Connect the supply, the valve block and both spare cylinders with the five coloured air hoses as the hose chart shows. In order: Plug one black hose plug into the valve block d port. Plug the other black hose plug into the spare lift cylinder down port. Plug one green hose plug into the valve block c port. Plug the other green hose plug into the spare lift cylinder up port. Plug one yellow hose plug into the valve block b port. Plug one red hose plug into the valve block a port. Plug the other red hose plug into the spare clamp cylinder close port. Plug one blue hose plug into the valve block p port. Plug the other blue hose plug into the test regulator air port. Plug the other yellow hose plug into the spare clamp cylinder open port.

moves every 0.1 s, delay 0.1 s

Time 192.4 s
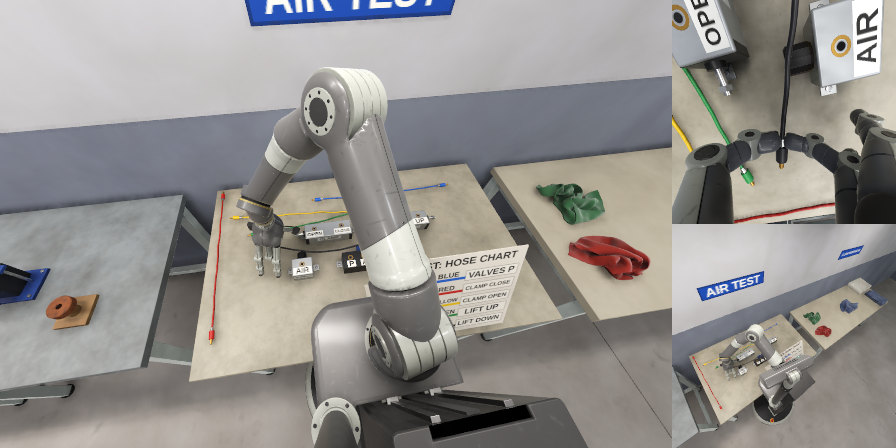C557 R444699354500600500486500401002t500484658i530594676m500510660r470597676e501552335

R502494501
R506485501
R515478503500501497500
R525474506499503493500
R532474508498505490500t500507496m500489494
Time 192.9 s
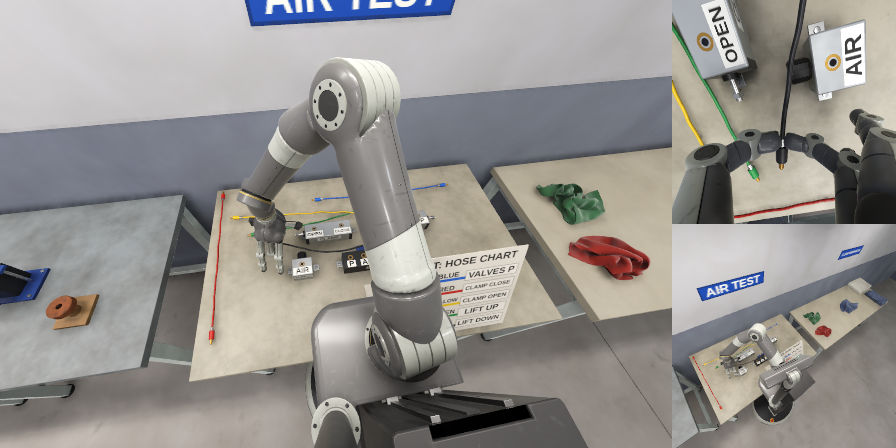C557 R450690356505600500484501401002t500484658i530594676m500510660r470595676e506546331

R539476510497506488500t500509495m500487492
R543479511497506486500t500510494m500485491
R545482512496506485500t500511494m500483490
R546485512496506485500t500512493m500481488
R546487512496506486500t500513492m500480487
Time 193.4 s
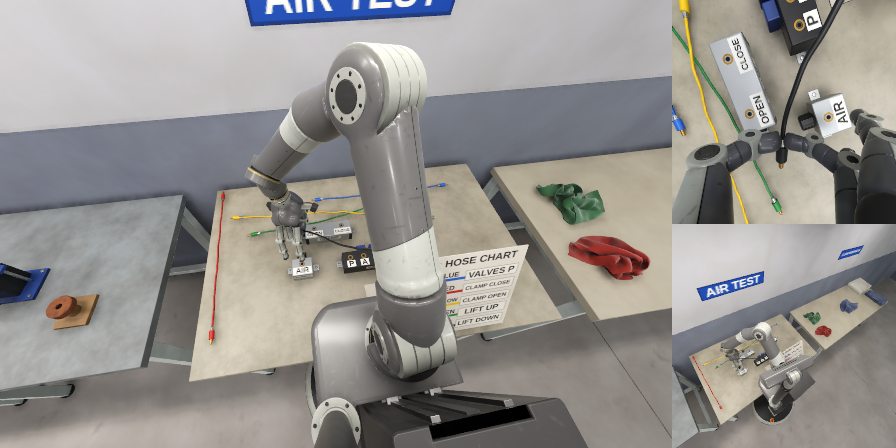C557 R474679361528596492473500404001t500485658i530594676m500509660r470595676e511542328

R548489513496506486500
R548491513496506486500t500511493i500501500m500482489r500501500
R548492513495506485500t500509495i500503499m500486492r500503499
R548493513495506485500t500507496i500506497m500489494r500506497
R549495512495505486500t500505498i500509495m500493497r500509495
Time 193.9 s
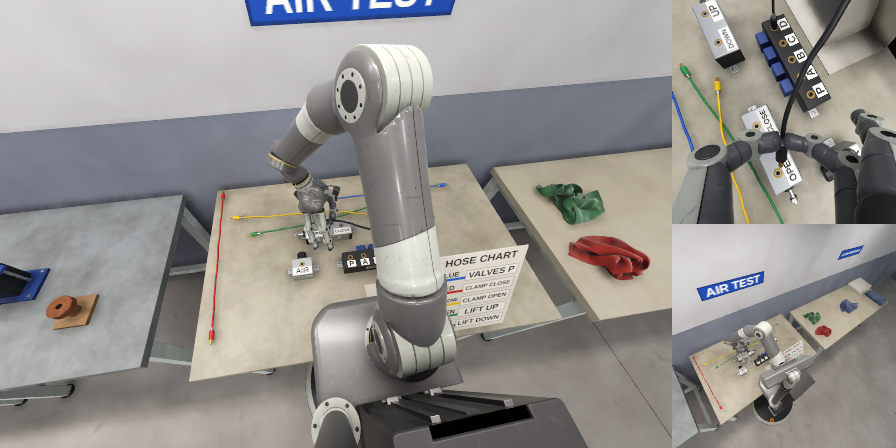C557 R500674368549585480463500407001t500485658i530597675m500509660r470597675e513544331

R549497512494505486500t500504498i500512493m500495497r500512494
R549498513494506486500i500512493m500494497r500512493
R549499513494506487500i500510494r500509494
R549500513494506487500i500507496r500506496
R549501513494506487500i500504497r500504497
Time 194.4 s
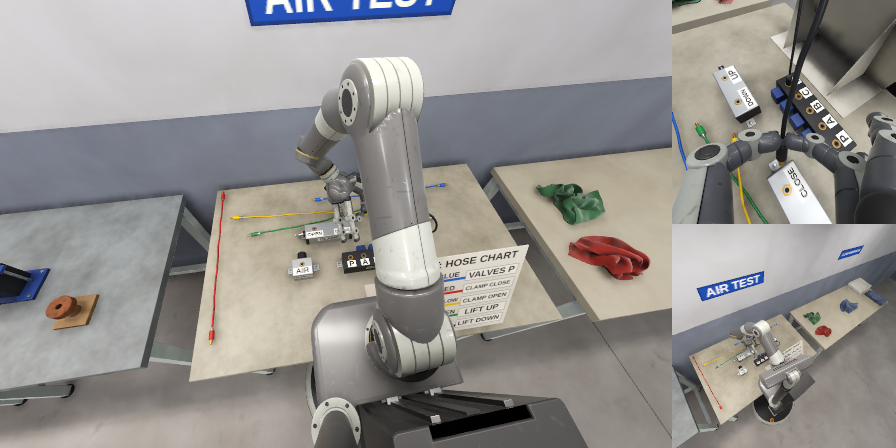C557 R528672375564568465453499412002t500485659i530613666m500510661r470612666e514552340

R549503513493505487500r500503498
R549505512493505487500
R548509512493505487500
R547513512493505488500
R540518510494504489500
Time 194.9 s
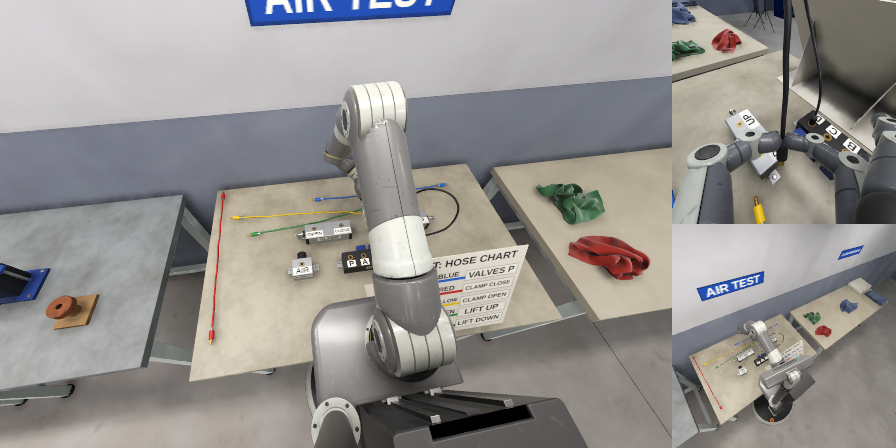C557 R554675381573547450443499418002t500485659i530615665m500510661r470615665e515568352

R530522507495503492500
R517521504497502495500
R507517502499500497500
R502511501500499499500
R500505500
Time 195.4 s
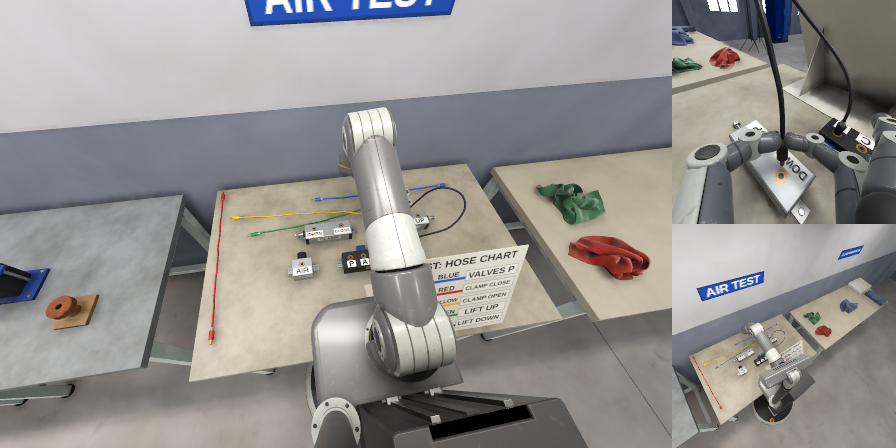C557 R563685383575537445440500420002t500485659i530615665m500510661r470615665e515583359

hold
hold
hold
R499501500i500499501r500498501
R497503502i500498502r500497502
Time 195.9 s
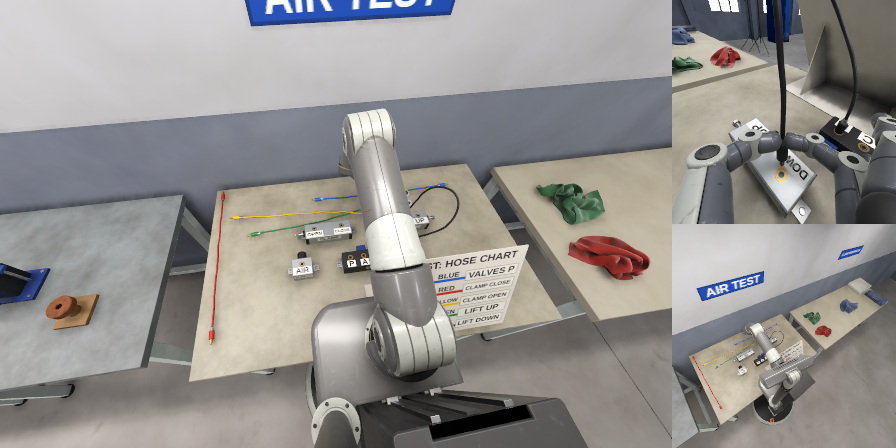C557 R563685383575537445441500420002t500485659i530615665m500510661r470615665e515583359

R494504505i500497502r500497502
R495505504i500497502r500497502
R498505502
R500504500
R499503500
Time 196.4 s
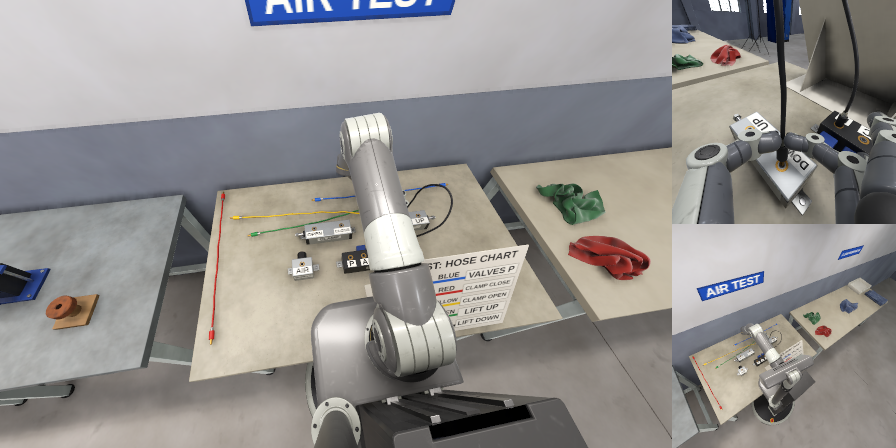C557 R561688385575537445441500420002t500485659i530611667m500510661r470611667e514586360

R499503501
R498503501
R496503502
R493503504500500501500r500501500
R492503504i500501499r500502499
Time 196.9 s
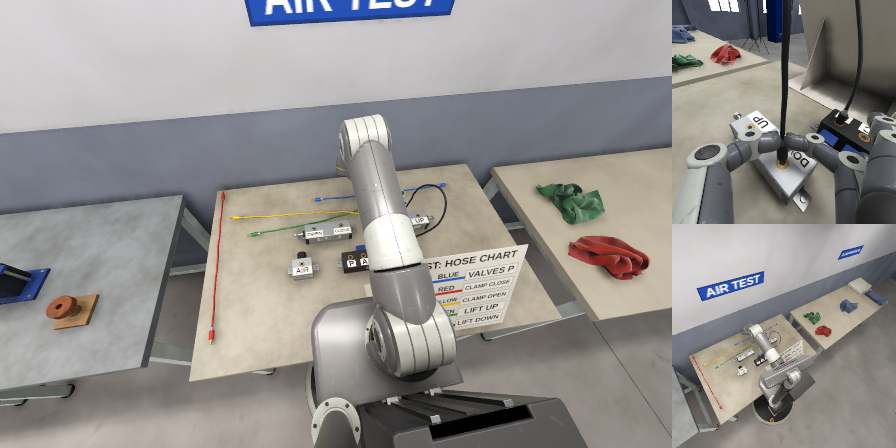C557 R560688386574538445440500420002t500484659i530611667m500510661r470611667e513587361

R492503504i500502499
Rm500493496r500501499
R497501501t500506497m500492496
Rt500507496i500499501m500491495r500499500
Ri500498501m500490495r500499501
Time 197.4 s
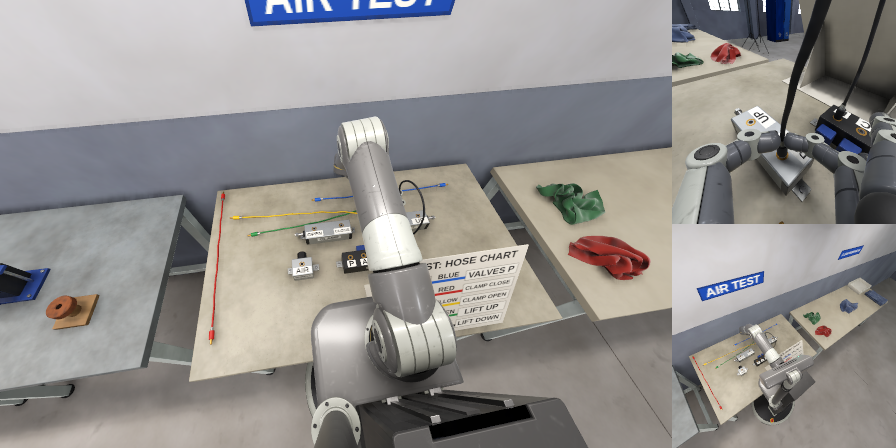C557 R559689387574538445440500420003t500484659i530613666m500510661r470613666e512588361

hold
Rt500508495i500498501m500489494r500498501
Rt500509495i500498502m500488493r500497502
Ri500497502
R498502498t500510494m500487492r500498501
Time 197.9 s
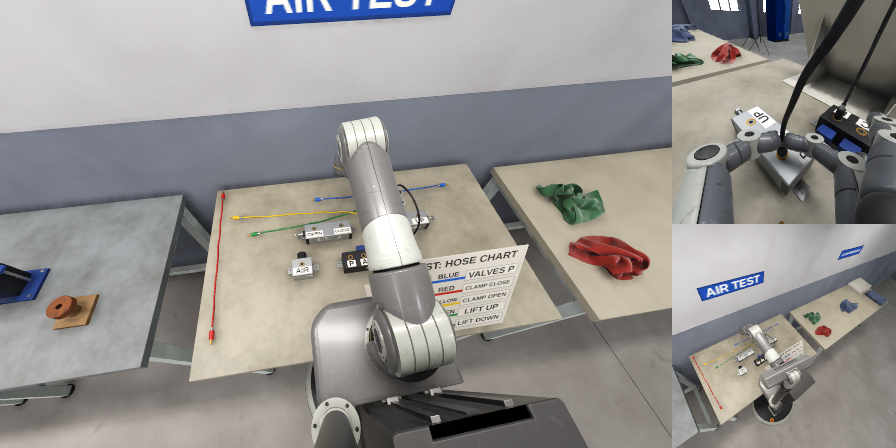C557 R559689387574538445440500420003t500484659i530610668m500509661r470610668e512588361

R497503497i500499500m500486492
R497505498t500511494i500499500
R497507499t500511493m500485491r500499501
R496508500t500512493i500499501
R495508500i500499501m500484490r500498501
